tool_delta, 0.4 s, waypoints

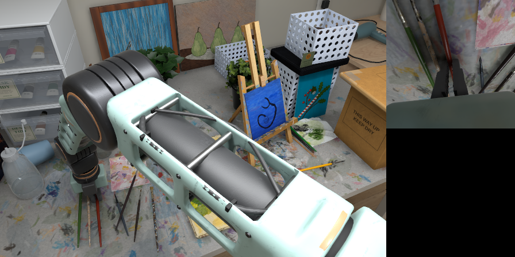R -293 709 512, 0 100 -1, 95 0 30, 7. Camera 700, -1 65 76, 100 2 0

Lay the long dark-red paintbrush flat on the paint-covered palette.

R500502487500500500493
